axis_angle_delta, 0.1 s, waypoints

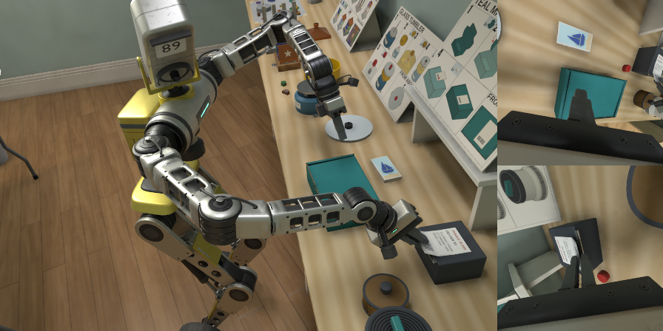R 685 -267 96, 67 22 -71, -67 -22 -71, 6. L 492 71 153, 31 -28 -91, 31 -88 37, 0. Base. Camera 549 -980 889, -26 75 -61, 97 22 -14

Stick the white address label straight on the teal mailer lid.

right position: 0.1 0.0 -0.1; rotation: -0.16 0.66 -0.73 0.5; gripper: 0.0
left position: 0.1 0.1 -0.2; rotation: 0.94 -0.20 -0.27 0.2; gripper: 0.0
base: 0.0 0.0 0.0
